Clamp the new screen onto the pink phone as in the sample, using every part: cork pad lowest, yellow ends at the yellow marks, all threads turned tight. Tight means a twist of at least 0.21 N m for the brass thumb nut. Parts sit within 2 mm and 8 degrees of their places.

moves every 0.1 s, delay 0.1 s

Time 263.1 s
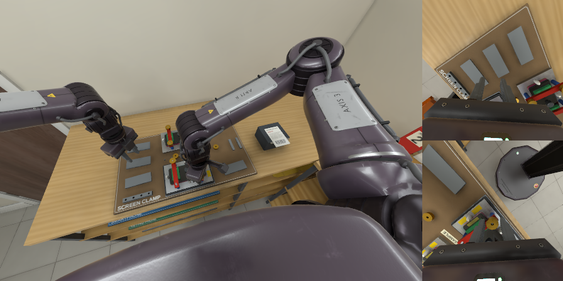C553 R490637303500600500492500400034e552534323 L419628322500600500536500593034e390524262

R501499499500442501500e496487497
R501499499500441501500
R501499499500441500500e493486496
R501500499500442500500
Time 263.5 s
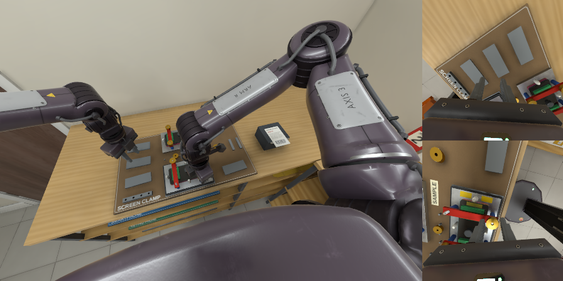C553 R490637303500600500573500432034e550528321 L419628322500600500536500593034e390524262

R500500499500442501500e494486495
R501499499500442501500
R501499500501442500500
R501499499500442500500e491486494
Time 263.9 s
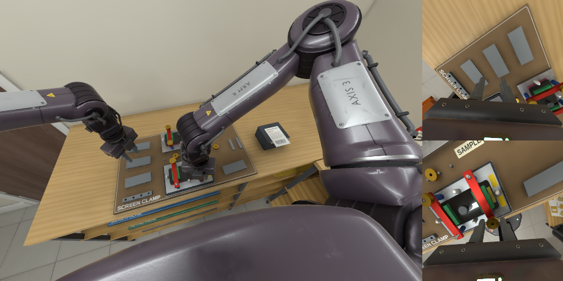C553 R490637303500600500599500514034e547522319 L419628322500600500536500593034e390524262

R501499499500442500500
R501500499500441500500
R501500499500442500500e491486492
R501499499500442501500
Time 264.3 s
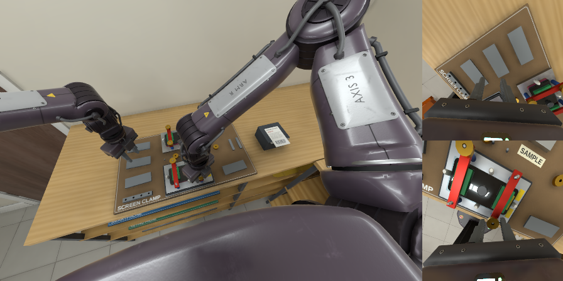C553 R490637303500600500550500586034e543516315 L419628322500600500536500593034e390524262

R501499499500441501500
R501499500500442500500e488486490
R501499500500442500500e492492494
R501500499500443500500
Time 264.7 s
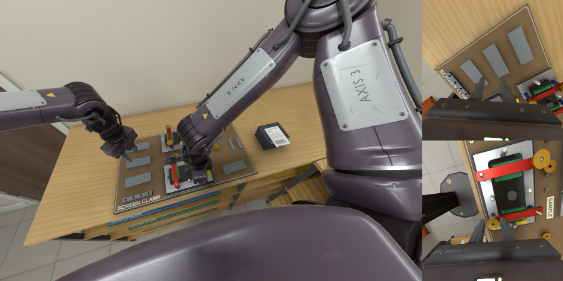C553 R490637303500600500464500593034e539510312 L419628322500600500536500593034e390524262

R502500499500450500500e501503502
R501499499500460500466
R501500500500477500500
R501500500500492500500
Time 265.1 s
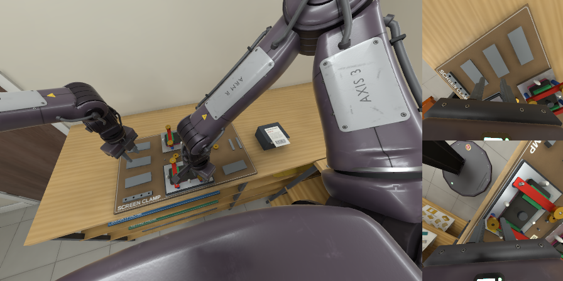C553 R490637303500600500413500549034e538510311 L419628322500600500536500593034e390524262

hold
hold
hold
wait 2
R501499498500515500500
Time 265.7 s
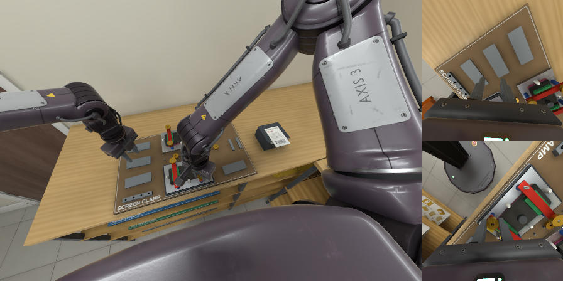C553 R490637303500600500411500546027e538510311 L419628322500600500536500593034e390524262

R501499498500532500500
R501499499500545501500
R501499499500554501500
R501499499500558500500
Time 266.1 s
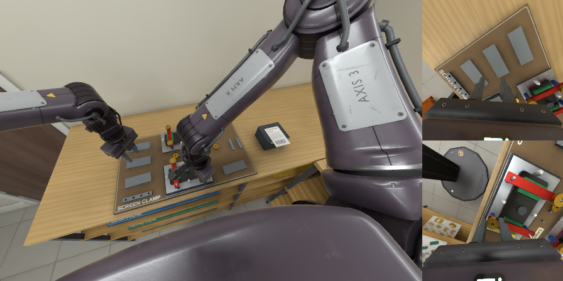C553 R490637303500600500448500585027e543515315 L420628322500600500536500593034e390524262

R501499499500559500500
R501499499500558500500
R501499499500558500500e509513507
R501499499500559500500
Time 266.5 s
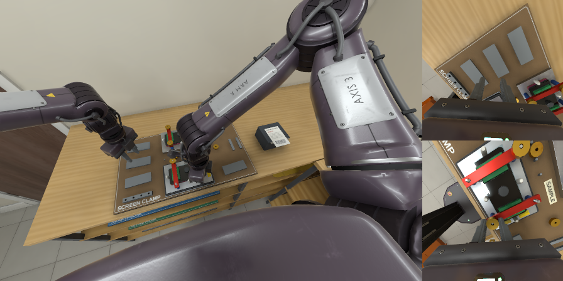C553 R490637303500600500534500594027e547522318 L420628322500600500536500593034e390524262

R501499499500558500500
R501499499500558500500e507514505
R501499499500558500500
R501499499500559500500
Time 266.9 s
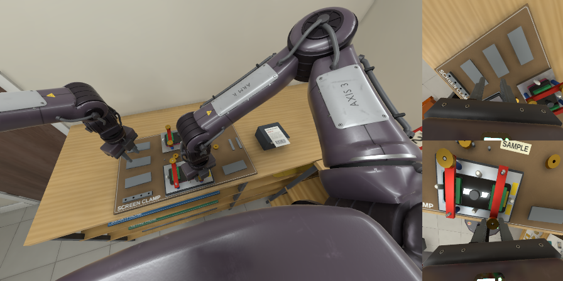C553 R490637303500600500595500532027e550528321 L419628322500600500536500593034e390524262

R501499499500559500500e505513504
R501499499500558500500
R501499499500558500500
R501499499500559500500e503512502
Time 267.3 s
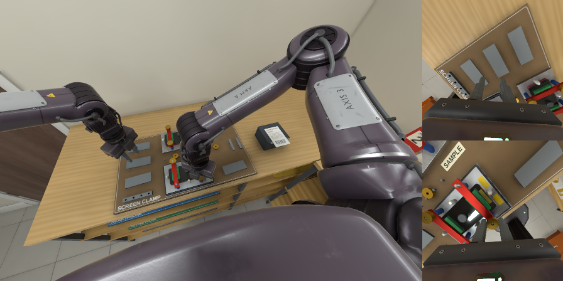C553 R490637303500600500584500446027e553535323 L420628322500600500536500593034e390524262

R501499499500558500500
R501499499500558500500
R501499499500559500500e504511502
R501499499500559500500e499499500
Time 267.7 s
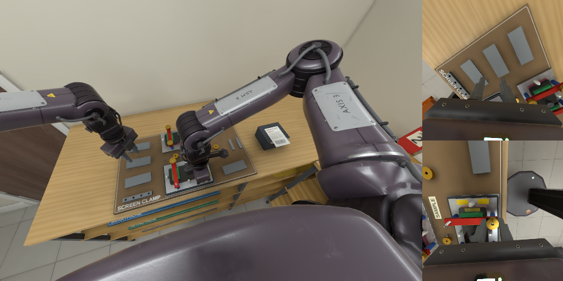C553 R490637303500600500510500400027e554540323 L420628322500600500536500593034e390524262

R501499499500556500500e500497500
R501499499500548500500
R501499499500538500510
R501499499500521500508
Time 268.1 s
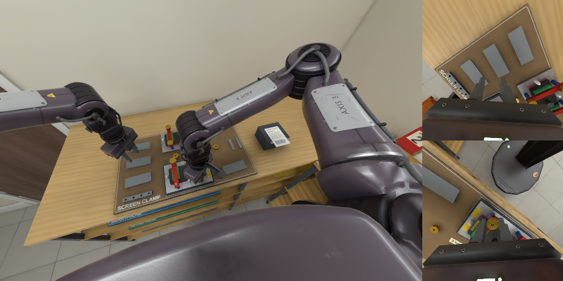C553 R490637303500600500436500423027e555541324 L420628322500600500536500593034e390524262

hold
R501499499500501500500
hold
hold
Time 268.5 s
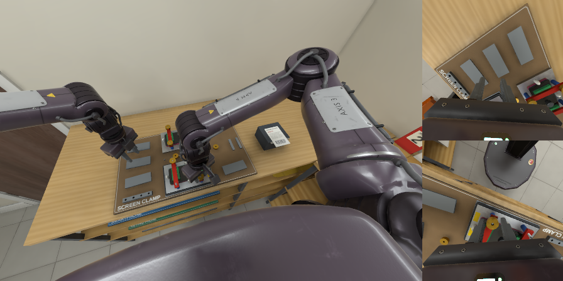C553 R490637303500600500427500431035e555542324 L419628322500600500536500593034e390524262

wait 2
R501500499500483500500e500495500
R501500499500465500500
R501499499500453500500
R501499499500445500500e495488498
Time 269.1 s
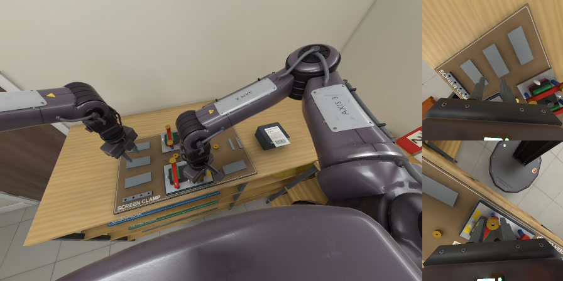C553 R490637303500600500456500410035e554539323 L419628322500600500536500593034e390524262

R501499499500442500500
R501499499500442500500e497486498
R501499499500442500500
R501499499500442500500e495486497
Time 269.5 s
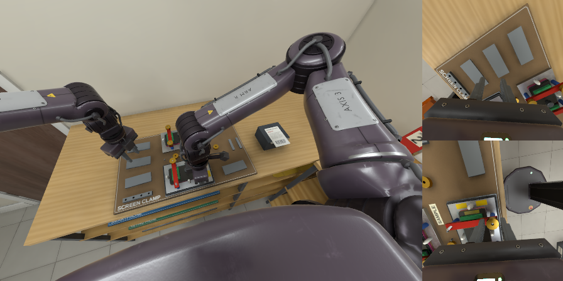C553 R490637303500600500542500409035e552533322 L419628322500600500536500593034e390524262

R501500499500441500500
R501500499500441500500
R501499499500442500500e493486495
R501499499500442500500
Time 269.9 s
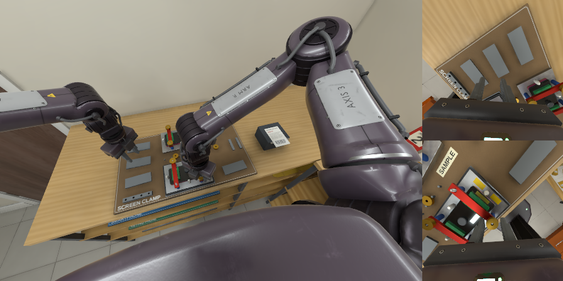C553 R490637303501600500597500476035e549527320 L419628322500600500536500593034e390524262

R500499499500442501500e493485494
R500499499499442500500
R501499500500442500500
R501500499500441501500e492487493
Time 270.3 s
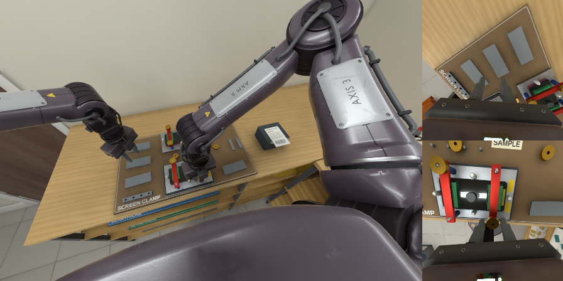C553 R490637303501600500579500561035e545520318 L419628322500600500536500593034e390524262

R501500499500441500500
R501499499500442500500
R501499499500442500500e491486491
R501499499500442500500
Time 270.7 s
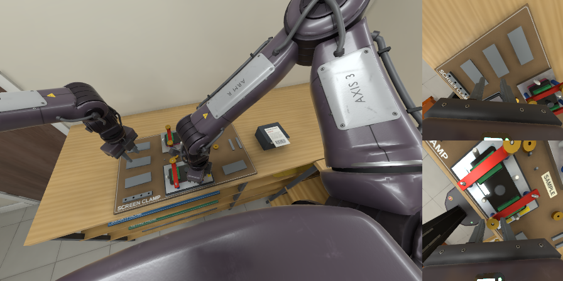C553 R490637303500600500501500600035e541514314 L419628322500600500536500593034e390524262

R501499500500442500500
R501499500500443500500e496495497
R501500499499450500500
R501500499499460500466e499500500
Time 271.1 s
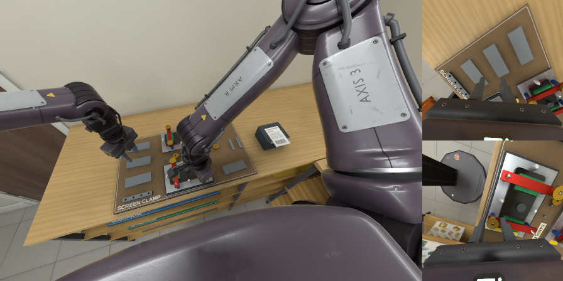C553 R490637303500600500424500565035e538510311 L420628322500600500536500593034e390524263

R501499500500477501500
R501499499500492501500
hold
hold
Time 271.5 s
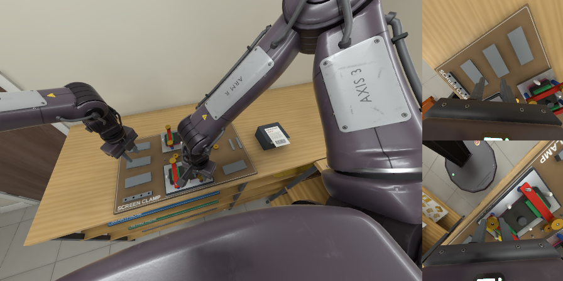C553 R490637303500600500408500540027e539510311 L419628322500600500536500593034e390524262

hold
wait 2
R501500499500517500500
R501500499500535500500
R501500499500547500500
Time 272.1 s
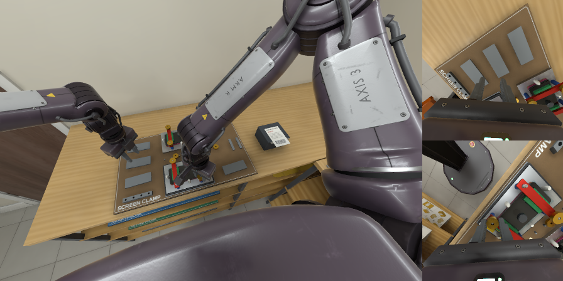C553 R490637303500600500422500563027e540512313 L420628322500600500536500593034e390524262

R501500499500555500500
R501500499500558500500
R501500499500559500500e509515509
R501500499500559500500
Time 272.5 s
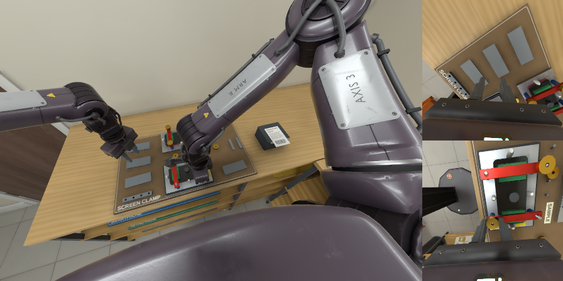C553 R490637303500600500498500600027e545519317 L419628322500600500536500593034e390524262

R501500499500558500500
R501500499500558500500e507513506
R501500499500559500500
R501500499500559500500
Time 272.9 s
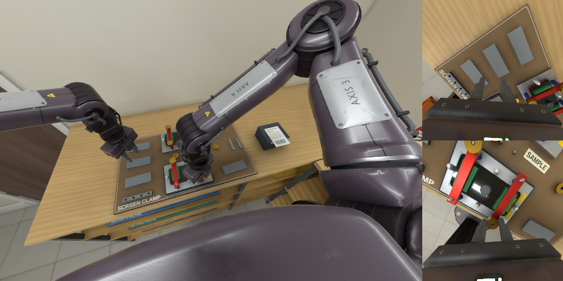C553 R490637303500600500577500564027e548525320 L420628322500600500536500593034e390524262

R501500499500558500500
R501500499500558500500e505513504
R501500499500558500500
R501500499500558500500
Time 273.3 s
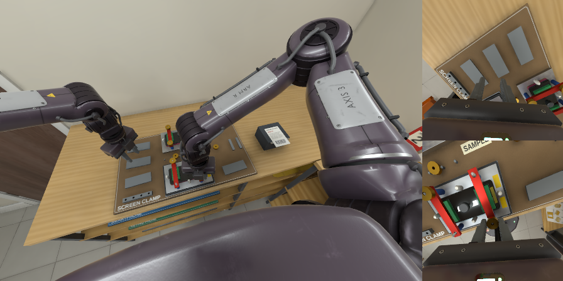C553 R490637303500600500598500480027e551531322 L420628322500600500536500593034e390524262

R501500499500559500500e505514503
R501500499500558500500
R502500499500558500500
R502500499500559500500e504512502
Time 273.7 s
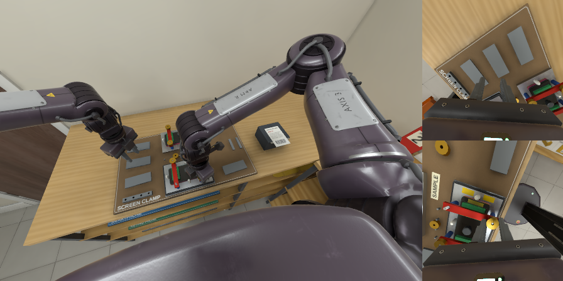C553 R490637303500600500545500411027e554538323 L420628322500600500536500593034e390524262

R502500499500559500500
R502500499500558500500e500503500
R502500499500557500500e497498499
R502500499500550500500
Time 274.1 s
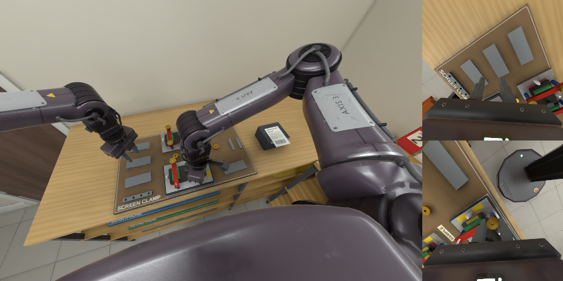C553 R490637303500600500459500409027e554539323 L420628322500600500536500593034e390524262

R502500499500541500510
R502500499500523500507
R502500499500508500500
hold
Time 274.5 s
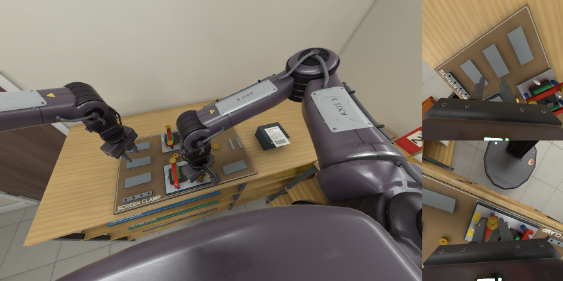C553 R490637303500600500427500432029e555542324 L420628322500600500536500593034e390524262

hold
hold
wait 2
R500499499500483500500e496494499
R500499499500464500500
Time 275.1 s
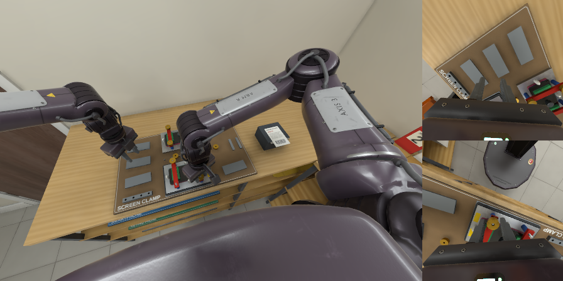C553 R490637303500600500430500429034e555541324 L419628322500600500536500593034e390524262

R500499499500452500500
R501500499500445500500e495488498
R501499499500443500500
R501499499500442500500
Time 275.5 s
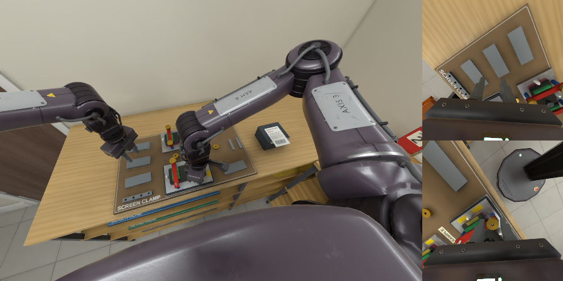C553 R490637303500600500498500400034e553536323 L419628322500600500536500593034e390524262

R501499499500442500500e494487497
R501499499500442500500
R501499499500441501500
R501500499500441501500e495487496
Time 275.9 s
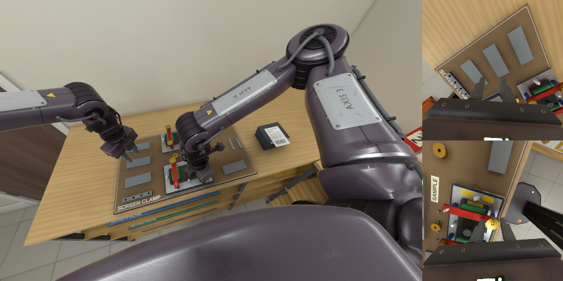C553 R490637303500600500577500436034e551530322 L419628322500600500536500593034e390524262

R501500499500442500500
R500499499500442500500
R500499500500442500500e491485494
R501499499500442500500
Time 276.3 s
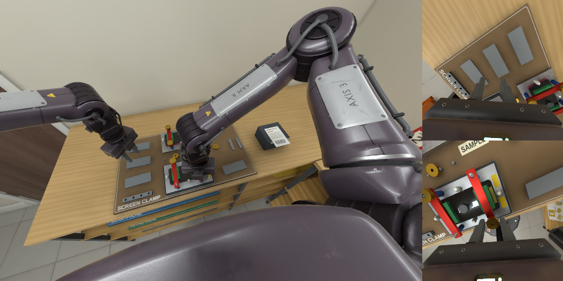C553 R490637303500600500598500521034e547524319 L419628322500600500536500593034e390524262

R501499499500442501500
R501499499500442501500e492486493
R501499499500441500500
R501499499500441500500
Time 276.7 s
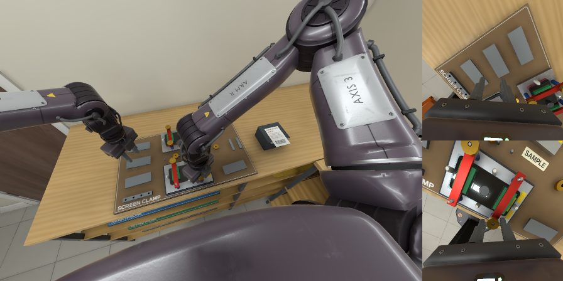C553 R490637303500600500545500589034e543517316 L419628322500600500536500593034e390524262

R501500499500442500500e490487491
R501500499500442500500
R501499499500442501500
R501499499500443501500e496494496
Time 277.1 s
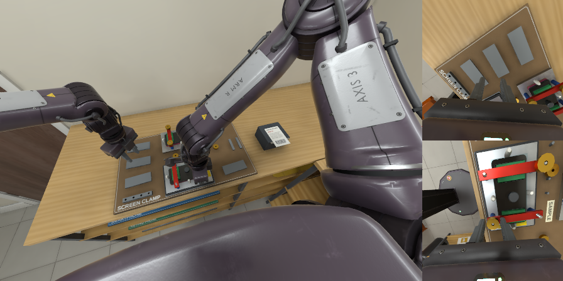C553 R490637303500600500458500591034e539511312 L420628322500600500536500593034e390524262

R501499500500450500500
R501499500500460500466e499500500
R501499499500477500500
R501500499500492500500
